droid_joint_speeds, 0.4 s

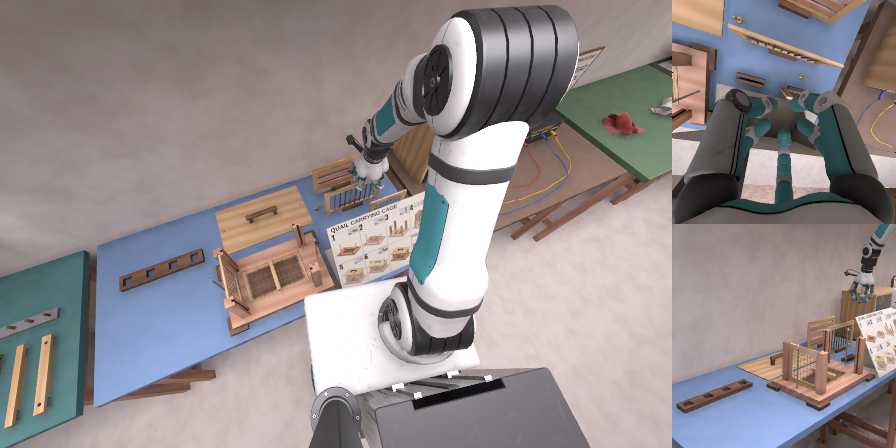R joints 4 19 124 -3 24 113, 542 -39 319, 23 -3 -97, -41 -91 -6, 35, tips 0 -26 146, 24 -8 147, 15 20 146, -15 21 146, -25 -8 147. Torso joints 893. Base. Camera 6 174 1004, 49 -10 -87, -19 -98 0

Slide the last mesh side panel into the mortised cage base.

[0.26, 0.50, -0.46, 0.03, 0.27, 0.79, 0.78, 0.000, 0.000, 0.000, 0.000, 0.000, 0.000, 0.000, 0.000, 0.000, 0.000, 0.000, 0.000, 0.000, 0.000, 0.000, 0.000, 0.000, 0.000, 0.000]
